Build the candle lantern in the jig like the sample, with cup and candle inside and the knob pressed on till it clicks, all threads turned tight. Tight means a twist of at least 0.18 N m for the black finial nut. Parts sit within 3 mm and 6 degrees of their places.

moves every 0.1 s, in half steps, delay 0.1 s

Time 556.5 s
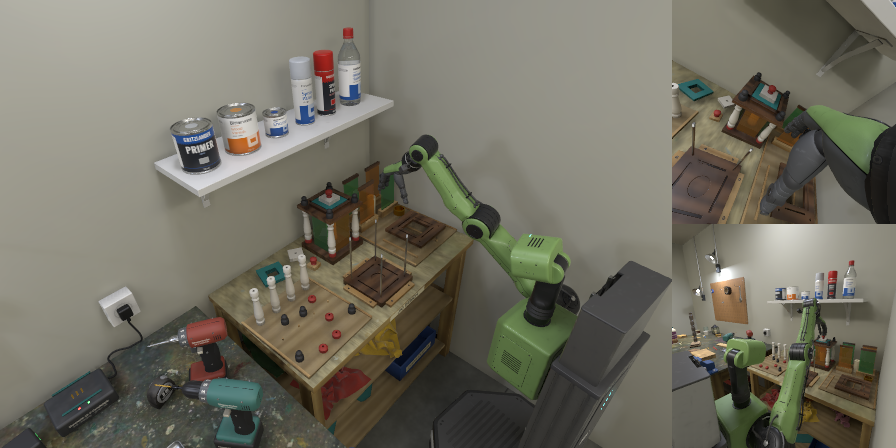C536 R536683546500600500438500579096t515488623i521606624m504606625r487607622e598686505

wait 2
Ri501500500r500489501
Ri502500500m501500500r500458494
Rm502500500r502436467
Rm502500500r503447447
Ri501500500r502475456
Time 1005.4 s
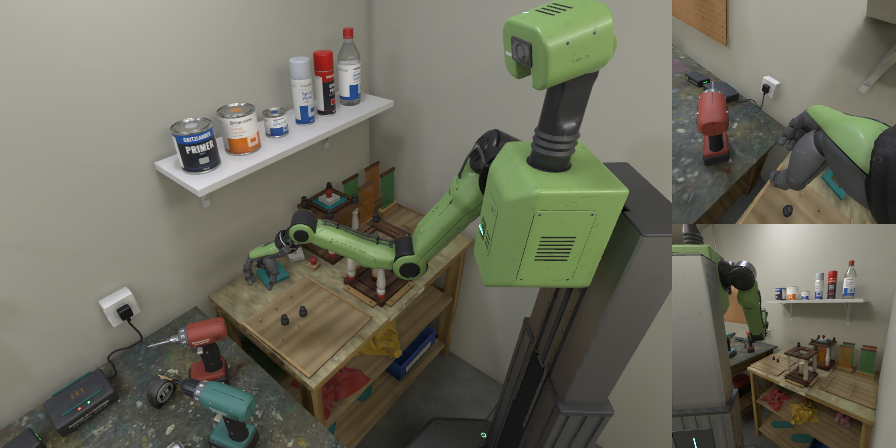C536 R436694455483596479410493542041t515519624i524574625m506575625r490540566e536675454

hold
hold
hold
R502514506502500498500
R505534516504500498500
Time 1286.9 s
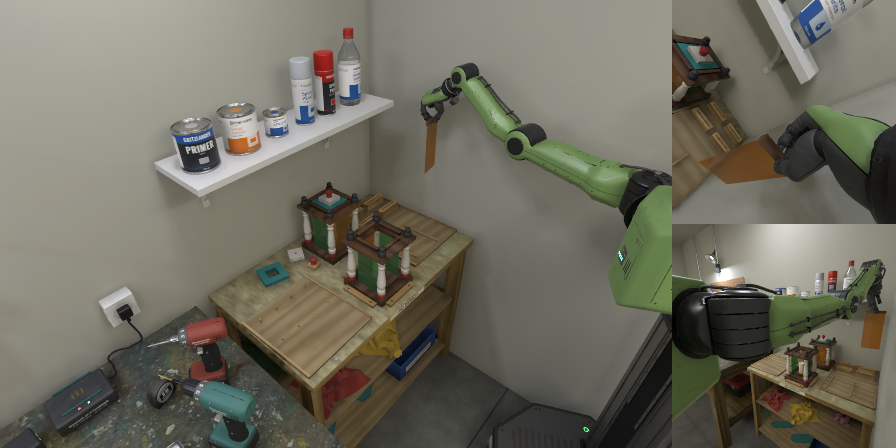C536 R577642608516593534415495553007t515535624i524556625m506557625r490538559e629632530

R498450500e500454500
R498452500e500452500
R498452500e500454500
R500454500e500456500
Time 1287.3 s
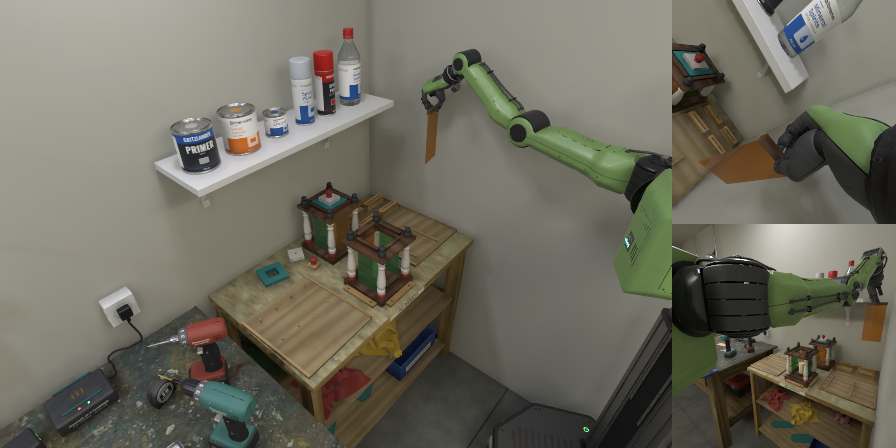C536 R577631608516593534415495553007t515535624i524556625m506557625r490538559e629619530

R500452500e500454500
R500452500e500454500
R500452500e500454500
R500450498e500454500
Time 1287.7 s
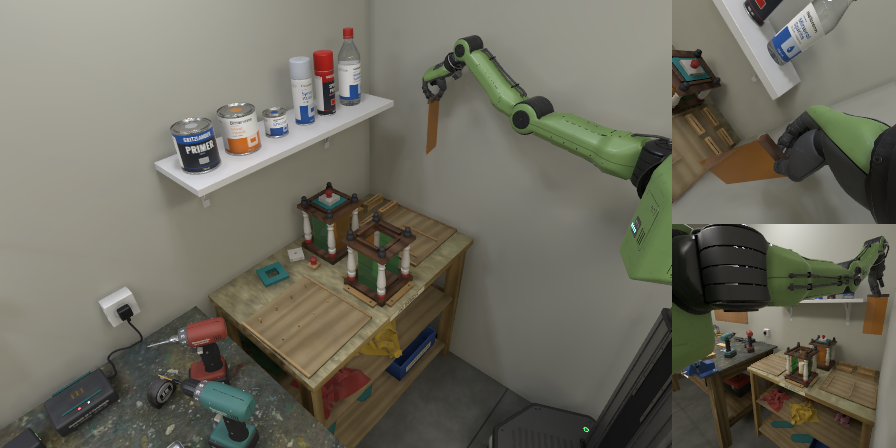C536 R577622608516593534415495553007t515535624i524556625m506557625r490538559e629612530

R498452498e500454500
R498452500e500452500
R500452500e500452500
R500452500e500454500
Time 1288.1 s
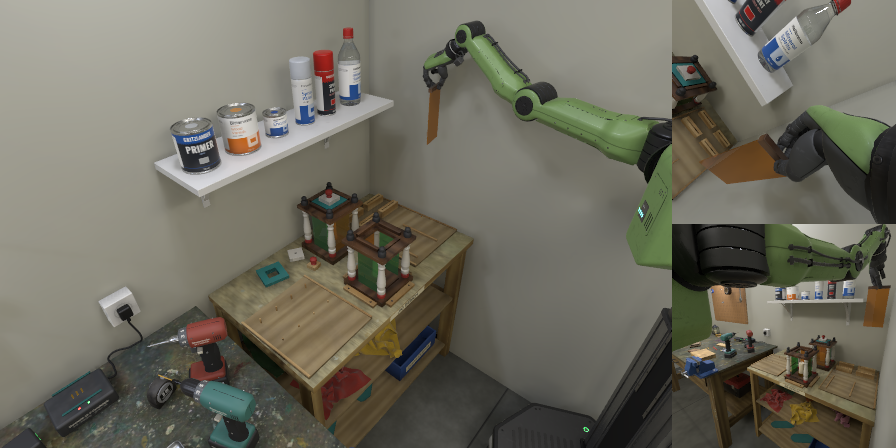C536 R577611608516593534415495553007t515535624i524556625m506557625r490538559e629599530

R500454500e500456500
R500460500e500458500
R500466498e500462500
R500472498e500472500
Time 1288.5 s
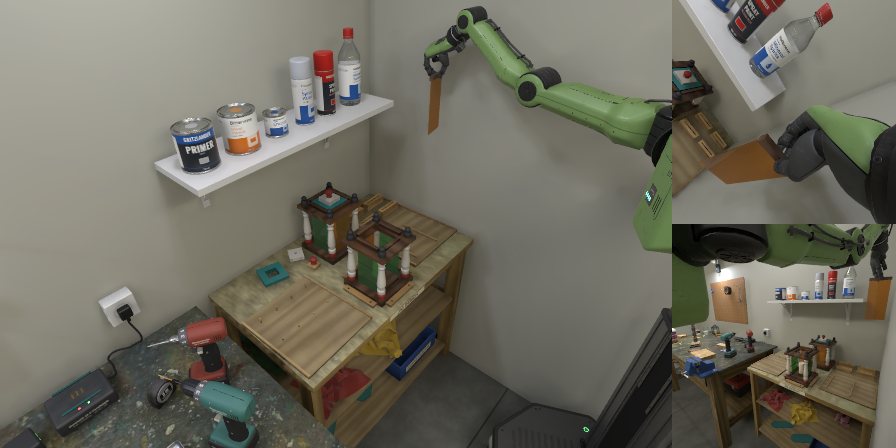C536 R577602608516593533415496553007t515535624i524556625m506557625r490538559e629590530

R500478498e500480500
R500484500e500486500
hold
hold
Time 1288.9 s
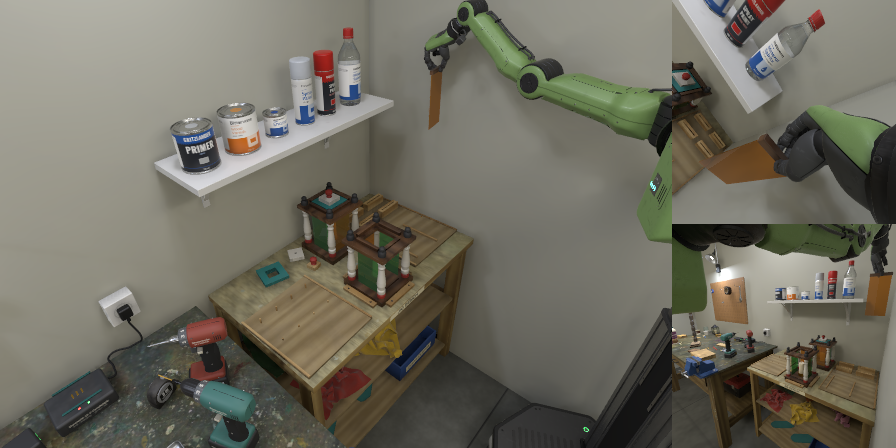C536 R577599608516593533415496553007t515535624i524556625m506557625r490538559e629587530

R500498498
hold
hold
B500500502
B500500510
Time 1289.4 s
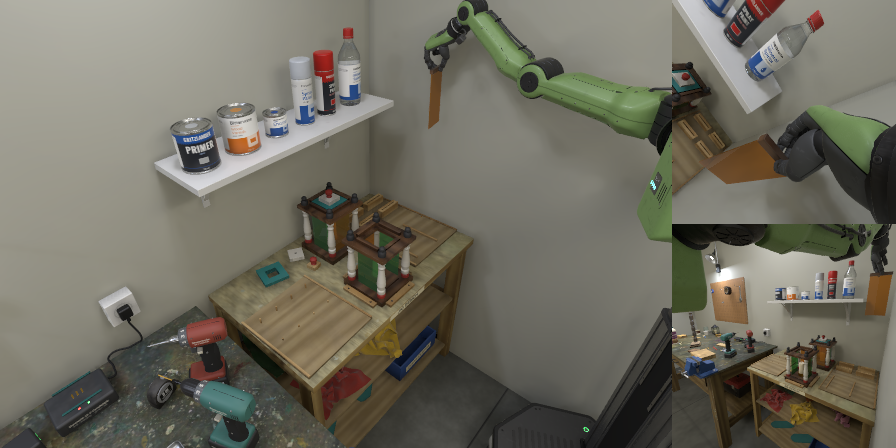C536 R576598608516593533415496553007t515535624i524556625m506557625r490538559e628587529

B500500524
R496498496 B500500539
B500500552
R494500492 B500500562
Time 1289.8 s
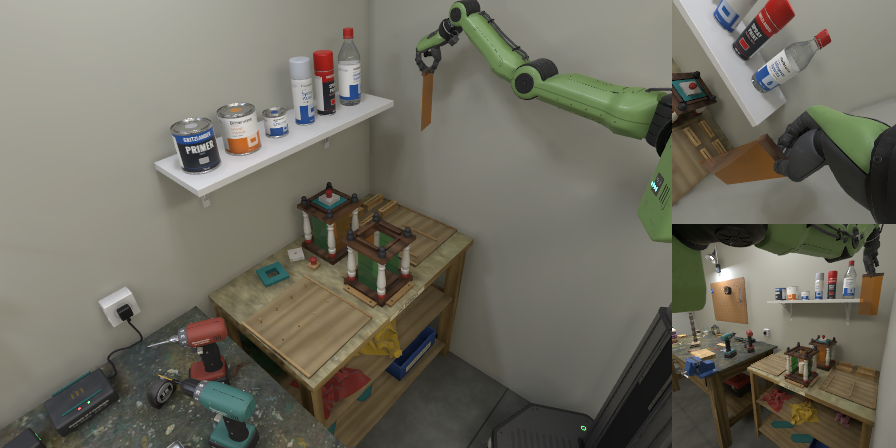C536 R565598602514593534412496548007t515535624i524556625m506557625r490538559e622587526

B500500570
R500498496 B500500575
B500500576
R500498498 B500500575
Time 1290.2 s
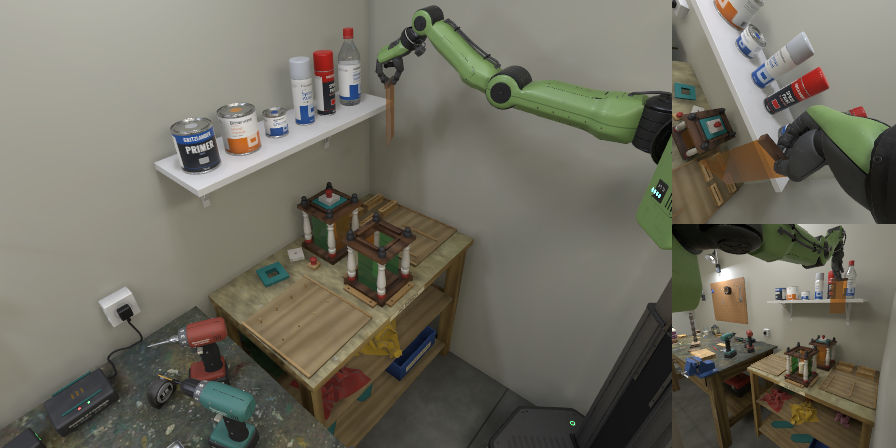C536 R530599574507593536405496529007t515535624i524556625m506557625r490538559e600587512

B500500572
B500500566
R502498500 B500500556
B500500544
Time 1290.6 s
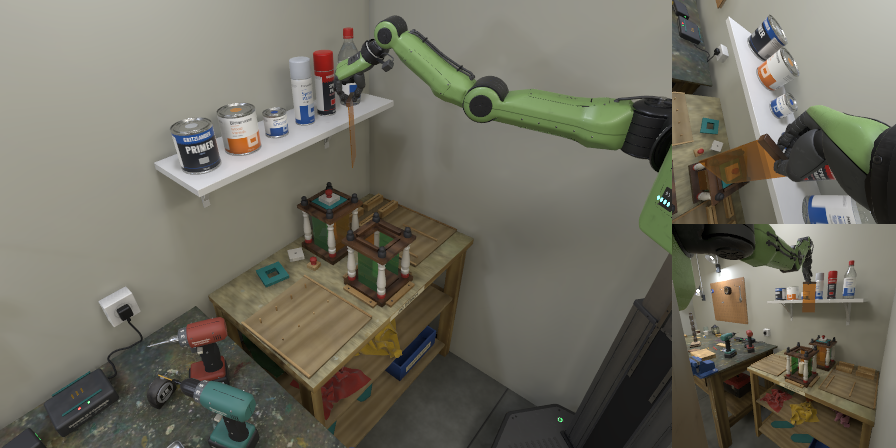C536 R499599538499593537400496509007t515535624i524556625m506557625r490538559e581587493

R504498504 B500500531
R504498506 B500500517
R504498508
R502498506
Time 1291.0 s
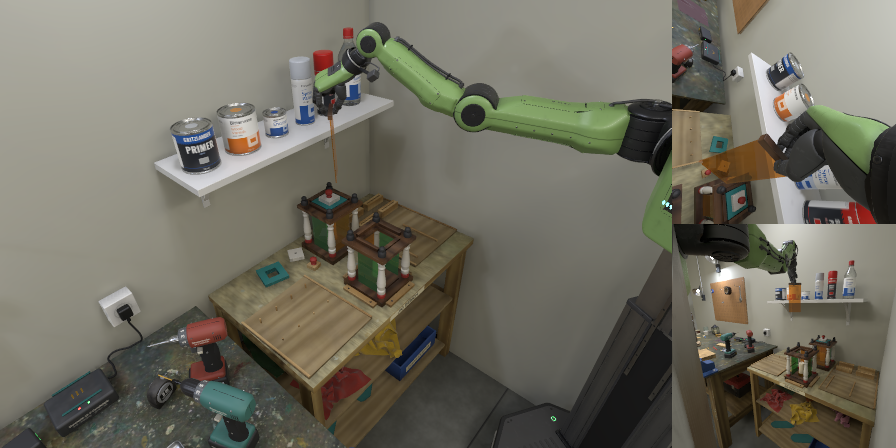C536 R488599520496593537400496499007t515535624i524556625m506557625r490538559e574588483

hold
hold
hold
hold
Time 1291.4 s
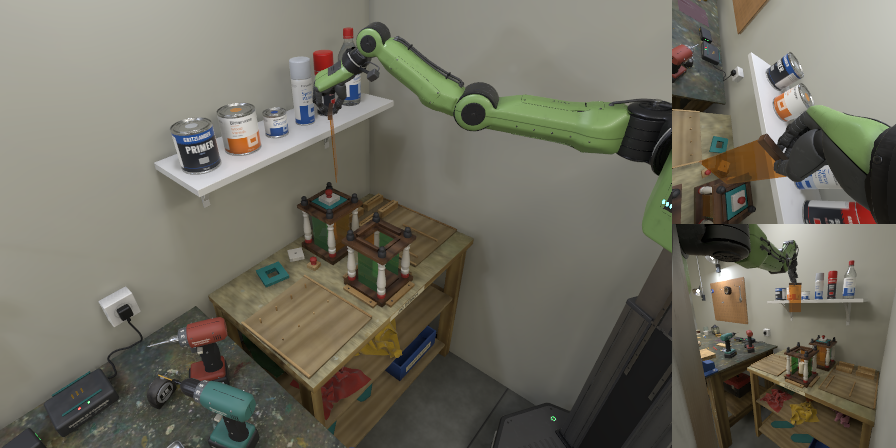C536 R488598521496593537400496499007t515535624i524556625m506557625r490538559e574587483

R506512508500508500500
R513530519500516502500
R523552529500526502500
R534566530500534504500
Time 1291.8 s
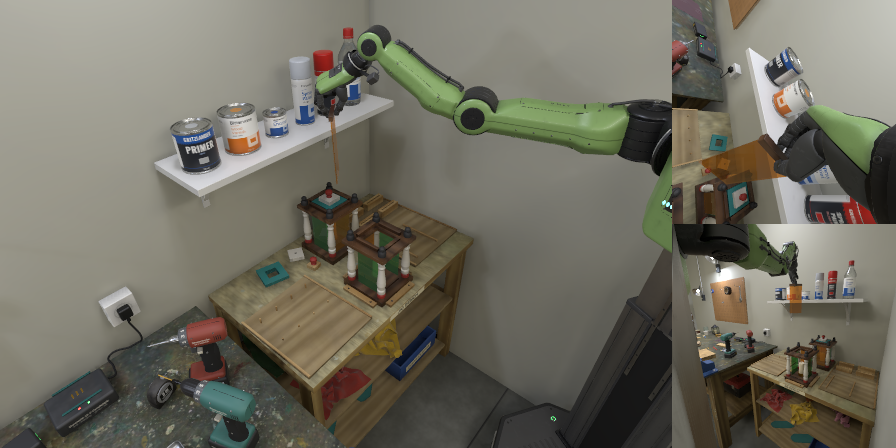C536 R489601522497593537400495504007t515535624i524556625m506557625r490538559e575591484

R545576524500538504500
R553580517502538502500
R560584507502534500500
R566586499502534500500
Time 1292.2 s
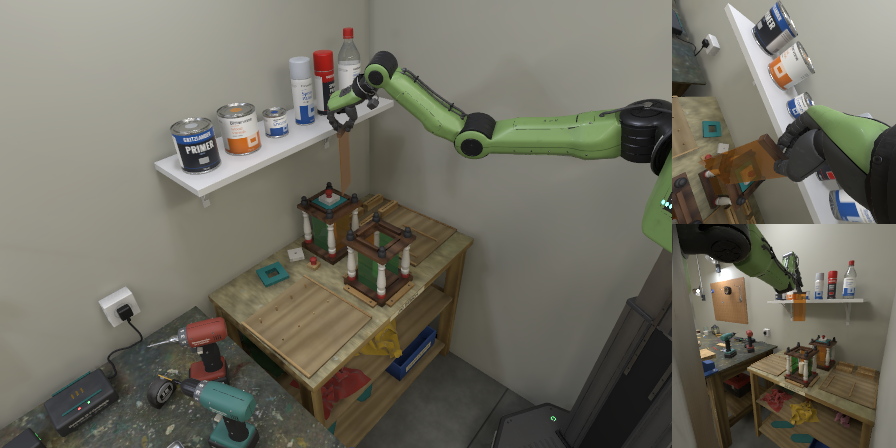C536 R498617528505593537405493530007t515535624i524556625m506557625r490538559e580611490

R570586489502532500500
R573584482502528500500
R573580476502526498500
R575578470502524498500
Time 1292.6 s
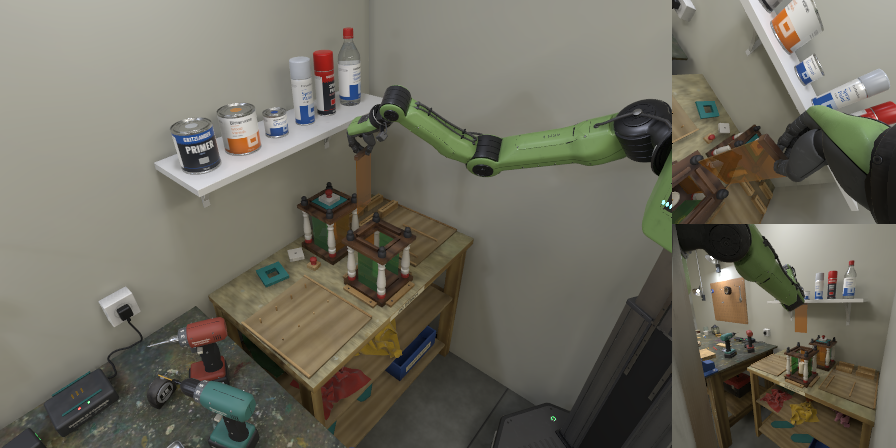C536 R512635526513592537414491550007t515535624i524556625m506557625r490538559e592628497

R572576466502520498500
R570570466500518498500
R557556469498514500500
R539540474498510500500
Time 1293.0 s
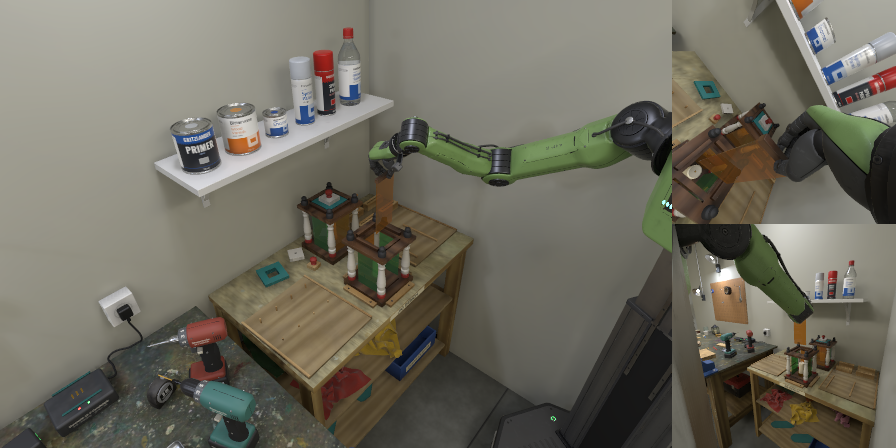C536 R528651519519591536423491563007t515535624i524556625m506557625r490538559e604638502

R519520483
hold
hold
hold
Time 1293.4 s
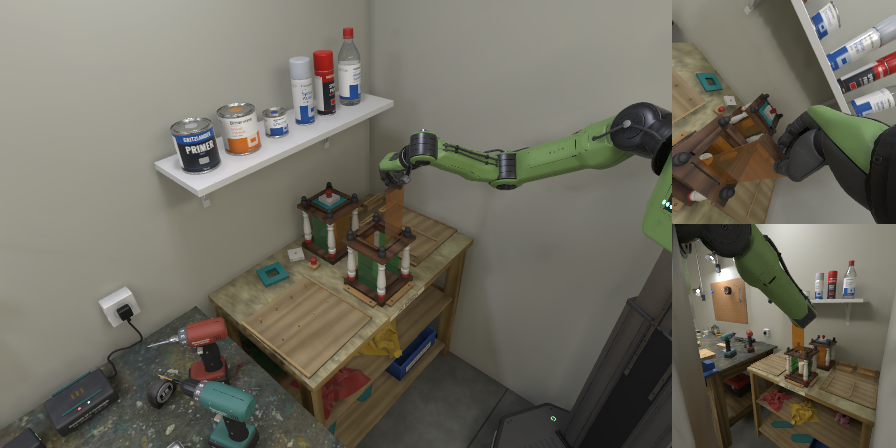C536 R533656516520592535425491566007t515535624i524556625m506557625r490538559e608642503

hold
hold
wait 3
R500510500
R500520500498500500500
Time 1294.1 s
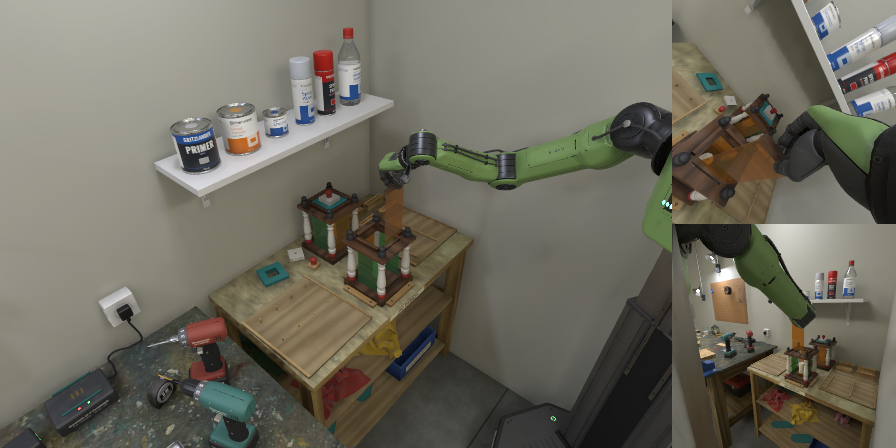C536 R533656516520592535425492566007t515535624i524556625m506557625r490538559e608641502

R500526498
R498522498
R500514498
hold
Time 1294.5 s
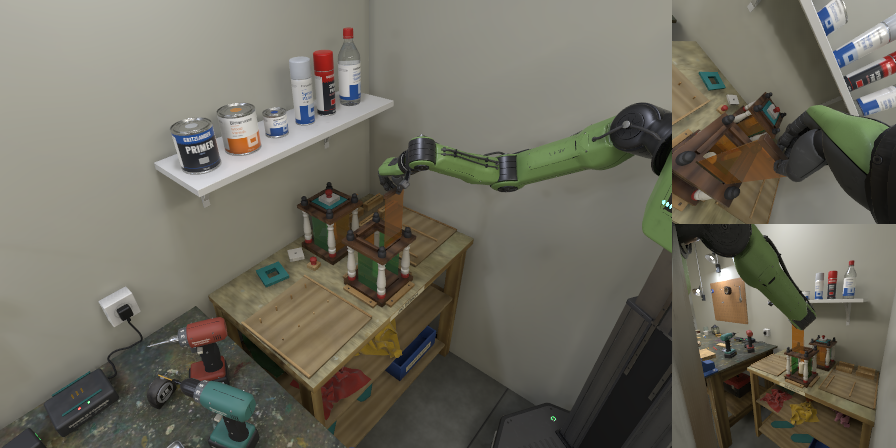C536 R533661516520592534425492566007t515535624i524556625m506557625r490538559e609643502

R500500498
hold
hold
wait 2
R500500498500500500500
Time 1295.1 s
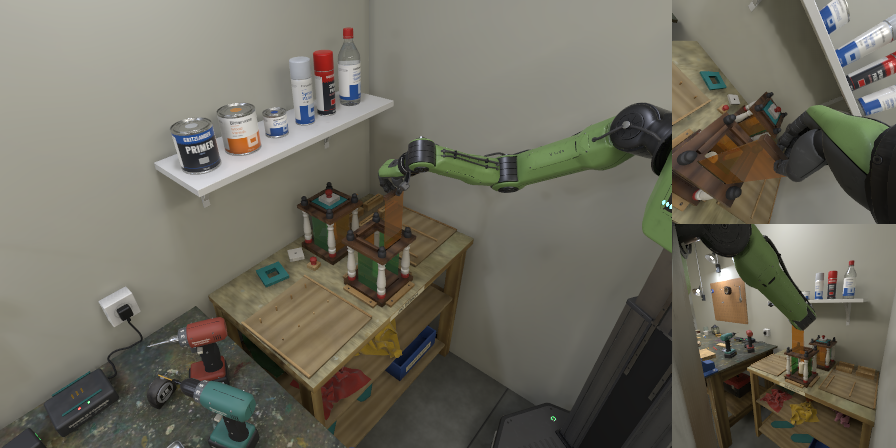C536 R533662516520592534425492566007t515535624i524556625m506557625r490538559e609643502

hold
hold
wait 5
R498498500
hold
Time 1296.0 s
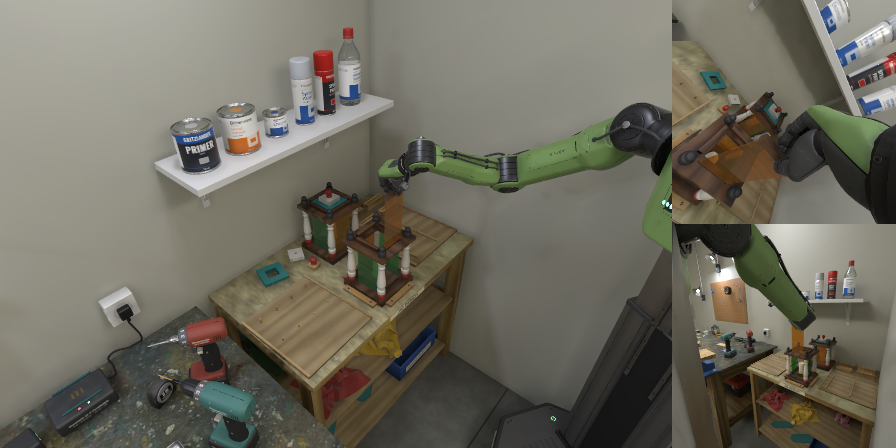C536 R533662515520592533425492566007t515535624i524556625m506557625r490538559e609643502

hold
hold
hold
hold
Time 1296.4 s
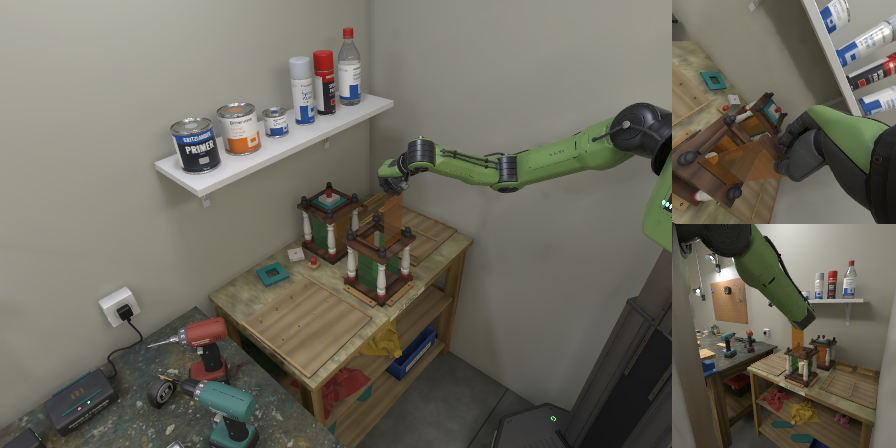C536 R533662516520592533425492566007t515535624i524556625m506557625r490538559e609643502

hold
R500500498
R500500498500500500500
hold
hold
R500498498
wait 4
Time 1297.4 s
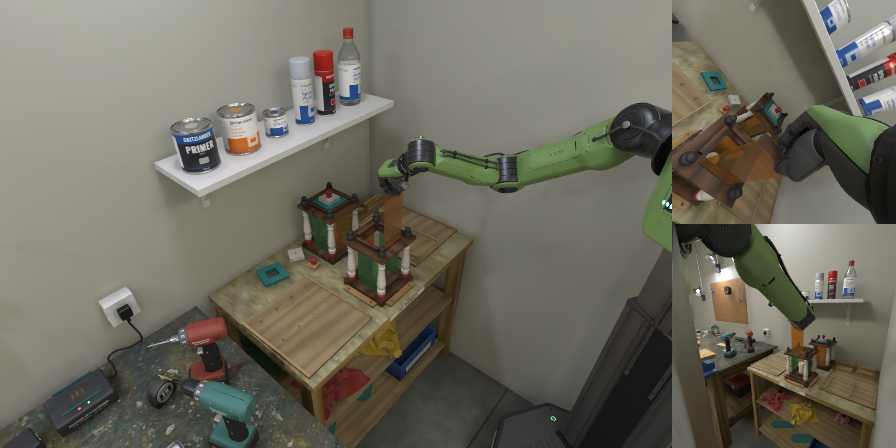C536 R533662515520592533425493566007t515535624i524556625m506557625r490538559e609643502

hold
hold
hold
R502500500
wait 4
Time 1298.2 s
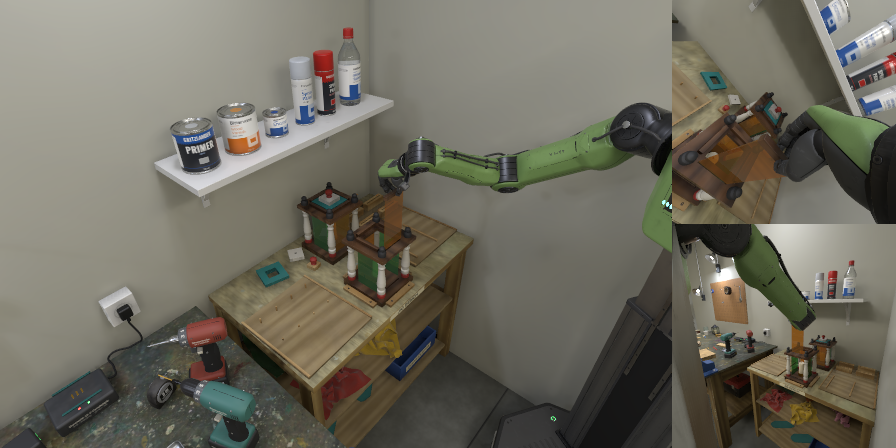C536 R533662515520592533425492566007t515535624i524556625m506557625r490538559e609643502

hold
R500502498
R500508498e500510500
R500514500e500516500
R500510500e500512500
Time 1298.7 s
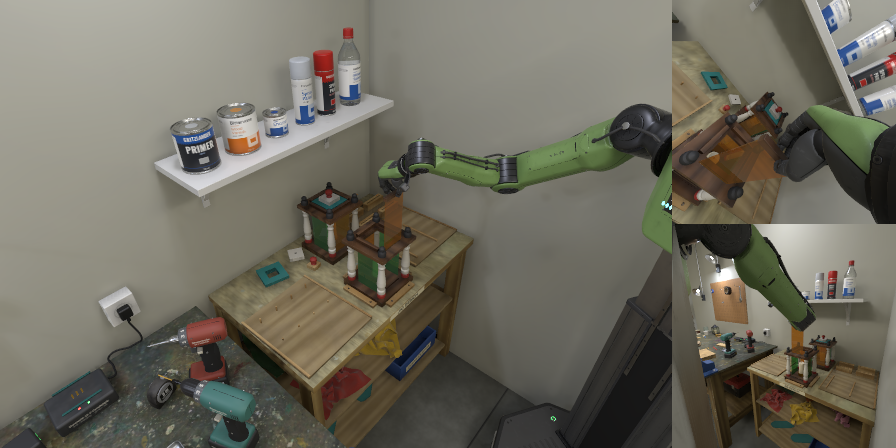C536 R533663515520592533425493566007t515535624i524556625m506557625r490538559e609644502

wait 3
R500500500
R500494500e502492500
R500490500e502488500
hold
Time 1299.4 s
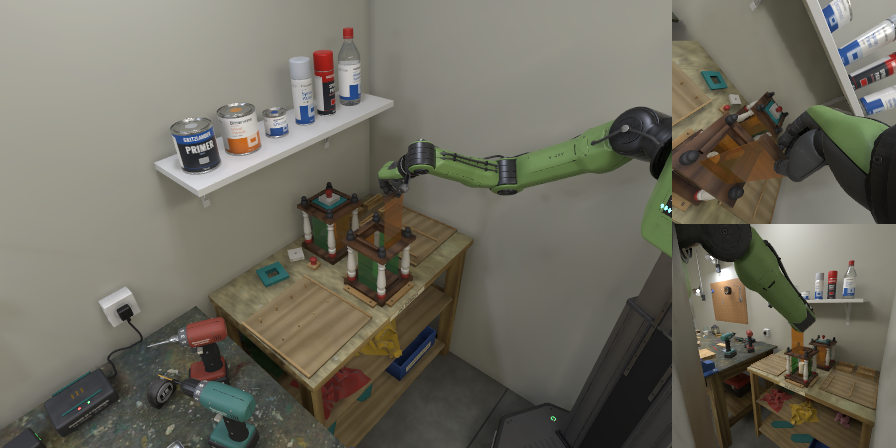C536 R533663515520592533425492566007t515535624i524556625m506557625r490538559e609645502

hold
hold
hold
hold
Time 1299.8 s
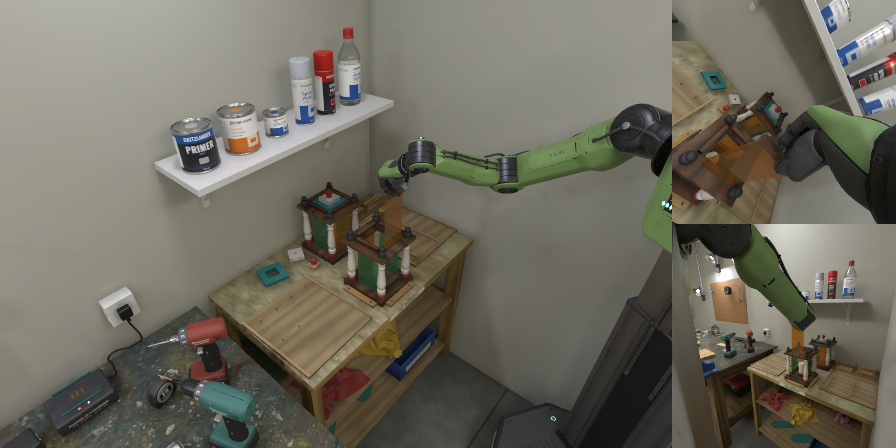C536 R533662515520592533425492566007t515535624i524556625m506557625r490538559e609644502

R498498498
hold
hold
hold
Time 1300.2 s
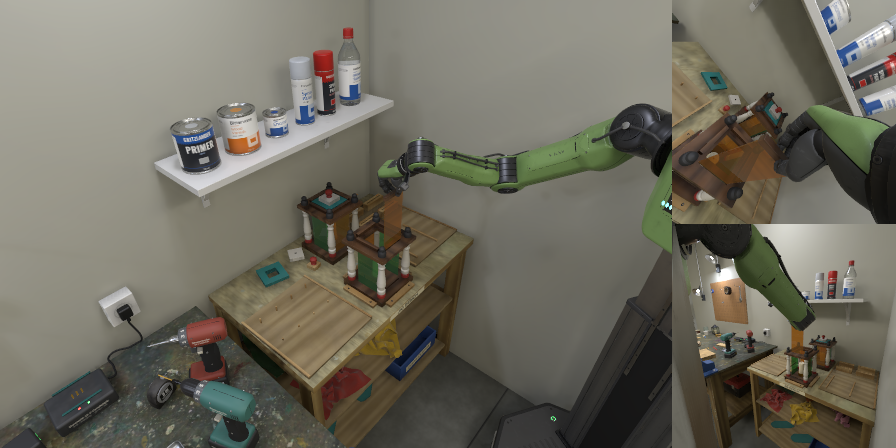C536 R533662515520592533425493566007t515535624i524556625m506557625r490538559e609644502

hold
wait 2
R502498500
hold
hold
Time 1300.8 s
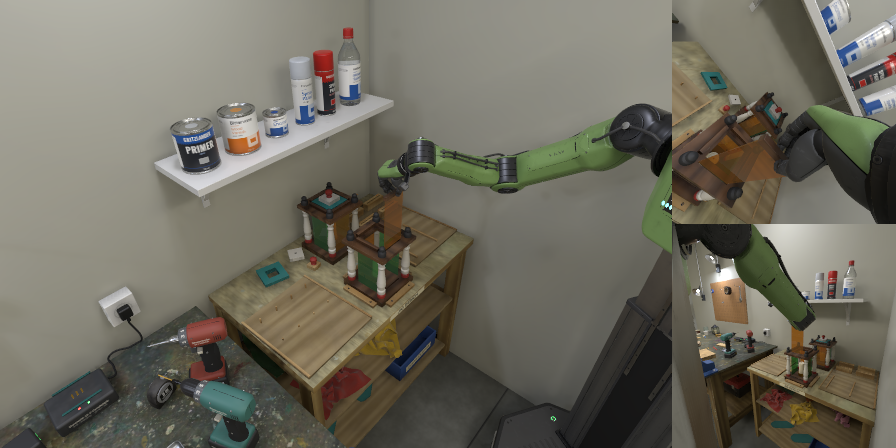C536 R533662515520592533425492566007t515535624i524556625m506557625r490538559e609644502

R500500500
hold
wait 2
R500502500
R500508500e500508500
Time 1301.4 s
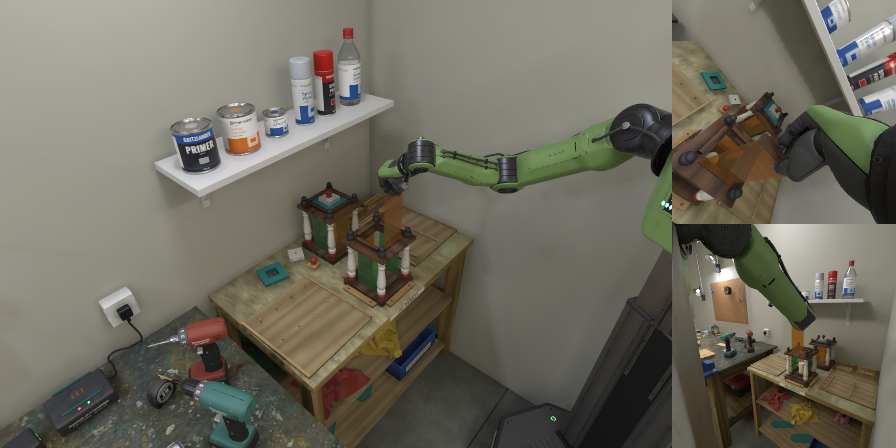C536 R533662515520592533425492566007t515535624i524556625m506557625r490538559e609644502

R500514498e500514500
R500510498e500512500
hold
hold
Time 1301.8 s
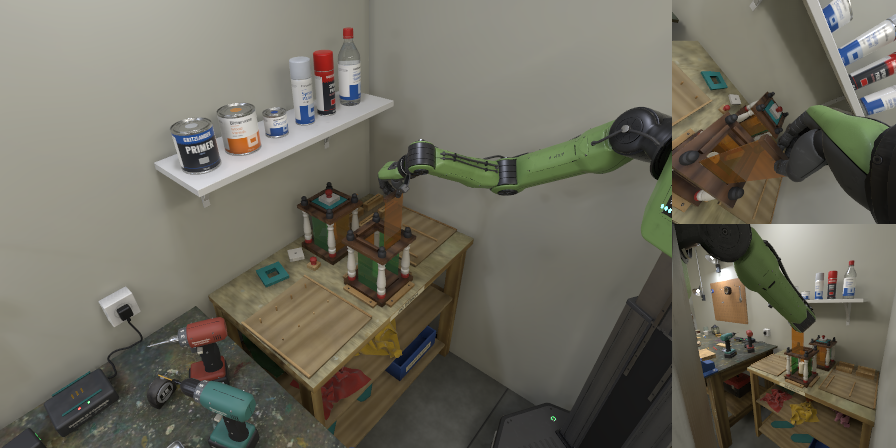C536 R533663515520592533425492566007t515535624i524556625m506557625r490538559e609646502

hold
hold
R500500500
R500498500e502494500
hold
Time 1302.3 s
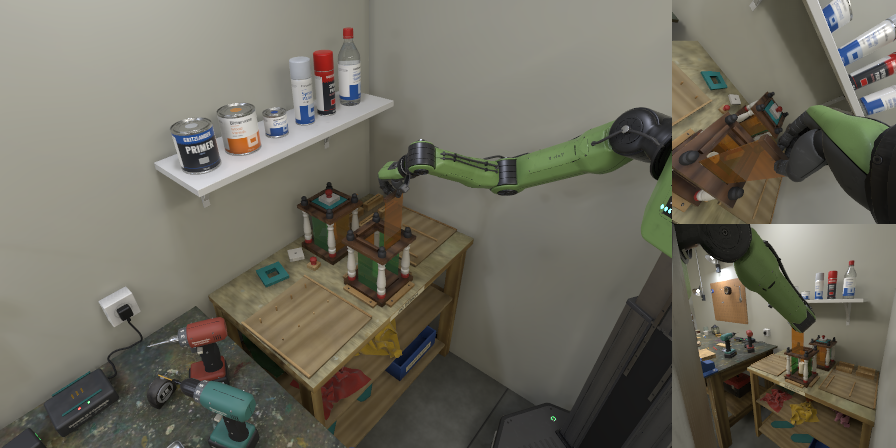C536 R533663515520592533425492566007t515535624i524556625m506557625r490538559e609646502

R500498498
hold
hold
hold
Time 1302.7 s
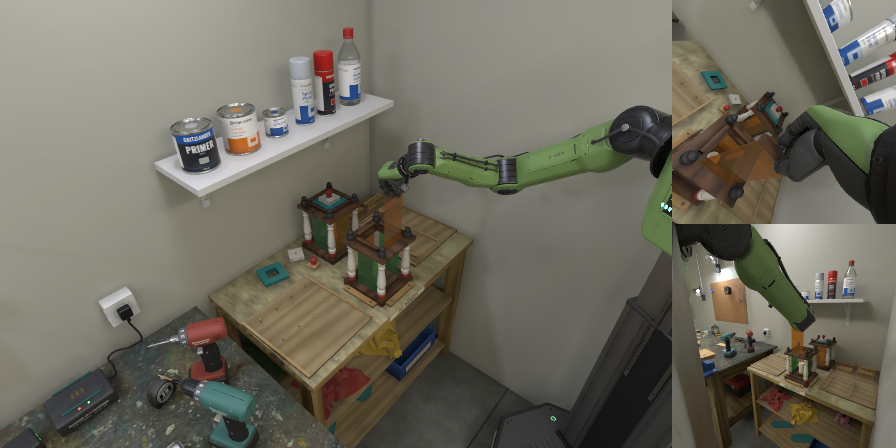C536 R533663515520592533425493566007t515535624i524556625m506557625r490538559e609645502

hold
R500498498
hold
hold
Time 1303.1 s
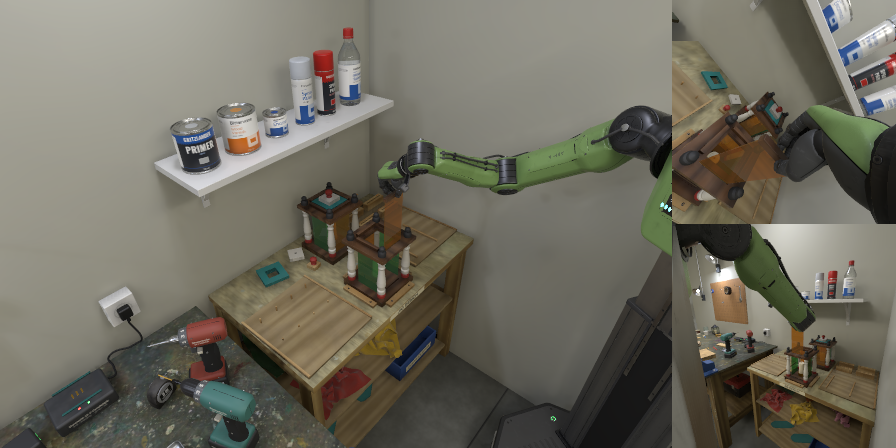C536 R533663515520592533425493566007t515535624i524556625m506557625r490538559e609645502

hold
hold
hold
hold
R500500500
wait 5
R500498500
R500498502
hold
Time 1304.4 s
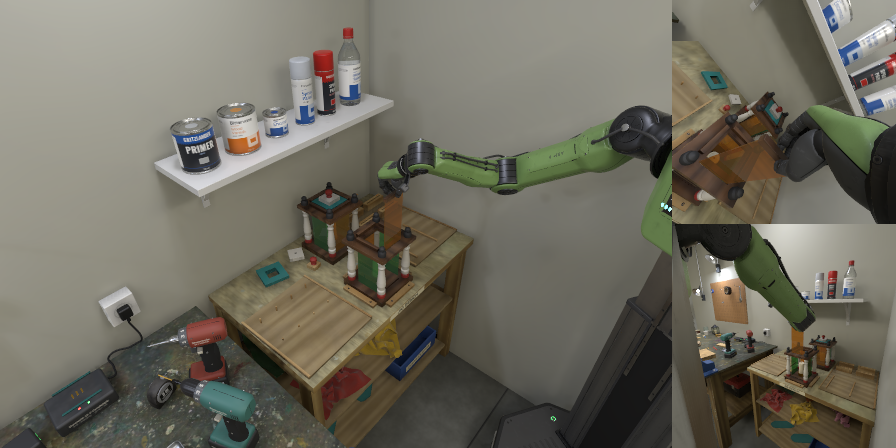C536 R533663516520592533425492566007t515535624i524556625m506557625r490538559e609645502

hold
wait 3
R502500498
R502500496
hold
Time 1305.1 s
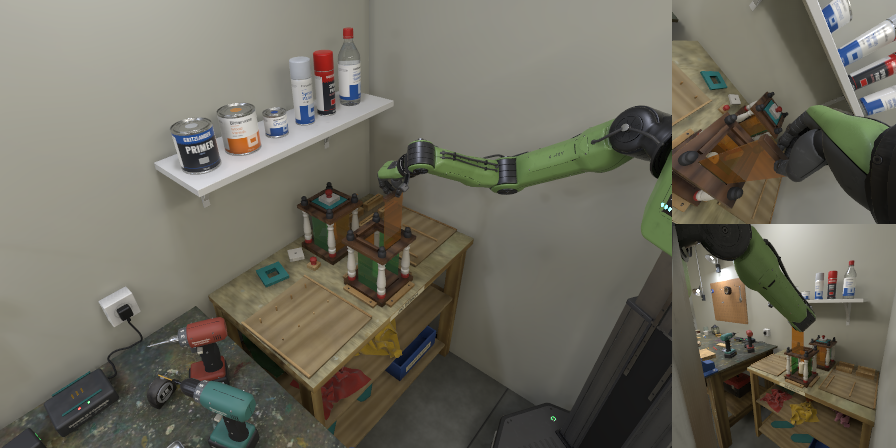C536 R533663516520592533425492566007t515535624i524556625m506557625r490538559e609645502

hold
hold
hold
hold
